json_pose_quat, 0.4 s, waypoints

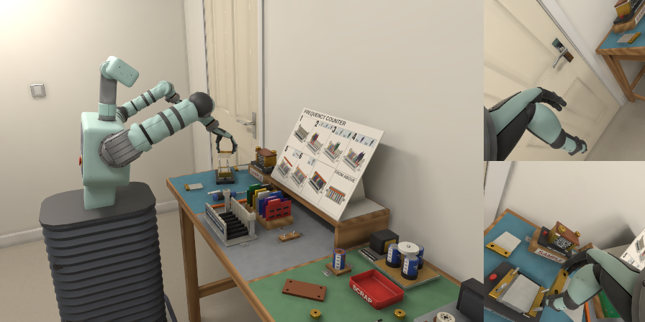R 541 16 144, -1 -1 -100, 88 -48 0, 51, tips 13 8 104, 17 71 105, 3 71 105. L 504 527 193, 0 0 -100, -99 16 0, 66, tips 13 0 105, 18 -79 105, 3 -79 105. Base. Camera -32 -1484 658, 38 87 -33, 91 -41 -2
{"right": {"position": [0.541, 0.016, 0.144], "rotation": [0.003, 0.860, 0.509, -0.007], "gripper": 0.051, "thumb": [0.013, 0.008, 0.104], "index": [0.017, 0.071, 0.105], "middle": [0.003, 0.071, 0.105]}, "left": {"position": [0.504, 0.527, 0.193], "rotation": [0.000, -0.647, 0.762, -0.001], "gripper": 0.066, "thumb": [0.013, 0.000, 0.105], "index": [0.018, -0.079, 0.105], "middle": [0.003, -0.079, 0.105]}, "base": [0.000, 0.000, 0.000]}

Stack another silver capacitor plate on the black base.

{"right": {"position": [0.552, 0.083, 0.115], "rotation": [-0.001, 0.812, 0.583, -0.004], "gripper": 0.036, "thumb": [0.013, 0.028, 0.102], "index": [0.017, 0.058, 0.105], "middle": [0.003, 0.064, 0.104]}}
